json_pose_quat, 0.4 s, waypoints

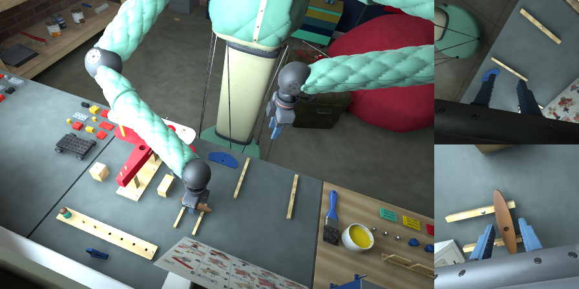R 732 49 25, 0 0 -100, -100 0 0, 43. L 491 225 263, 0 0 -100, 94 35 0, 39. Base. Camera 1080 187 854, -60 -15 -78, -35 93 9
{"right": {"position": [0.732, 0.049, 0.025], "rotation": [0.000, 0.707, -0.708, 0.001], "gripper": 0.043}, "left": {"position": [0.491, 0.225, 0.263], "rotation": [0.000, -0.569, -0.822, 0.002], "gripper": 0.039}, "base": [0.000, 0.000, 0.000]}

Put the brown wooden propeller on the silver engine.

{"right": {"position": [0.732, 0.049, 0.026], "rotation": [0.001, 0.704, -0.711, 0.001], "gripper": 0.000}, "left": {"position": [0.492, 0.225, 0.263]}}
